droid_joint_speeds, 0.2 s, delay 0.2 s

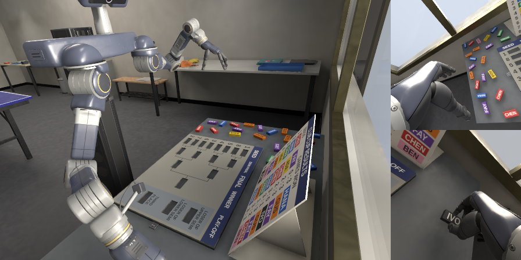R joints 89 32 -46 83 39 -72 -26, 402 -558 34, 1 0 -100, 96 -28 1, 11, tips 15 28 124, 15 63 125, 7 44 68, -9 40 60, -21 40 54. L joints 83 83 -48 114 83 -98 24, 398 351 336, 0 0 -100, -100 0 0, 96, tips 15 12 123, 21 -106 124, 4 -106 125, -13 -107 122, -28 -104 102. Torso joints 556. Base. Camera 595 -801 546, -25 86 -44, 97 24 -7

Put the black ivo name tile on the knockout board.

[-0.17, -0.51, -0.20, 0.62, -0.59, -0.13, 0.47, 1.00, 0.000, 0.000, 0.000, 0.001, 0.006, 0.005, 0.000, 0.000, -0.007, -0.005, 0.005, -0.003, -0.001, 0.002, -0.006, 0.00, 0.00, 0.00, 0.00, 0.00, 0.00, 0.00, 0.00, 0.000, 0.000, 0.000, 0.000, 0.000, 0.000, 0.000, 0.000, 0.000, 0.000, 0.000, 0.000, 0.000, 0.000, 0.000, -0.001, 0.000, 0.000, 0.00]
